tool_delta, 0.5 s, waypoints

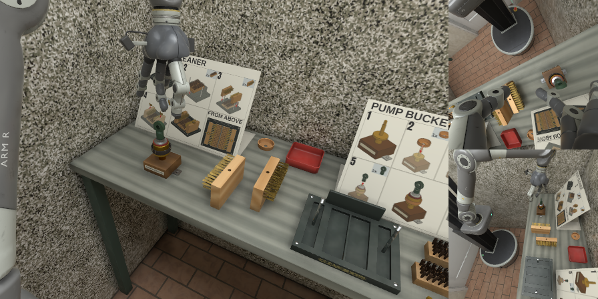R -113 320 595, 2 96 -27, -54 24 81, 50, tips 0 -38 175, 30 124 157, 0 36 178, -30 124 157. Base. Camera 586, 3 60 80, 100 -6 0

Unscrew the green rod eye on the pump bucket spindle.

R507571510477492530499t500500500i500501500m500500500r500501500 B500500500
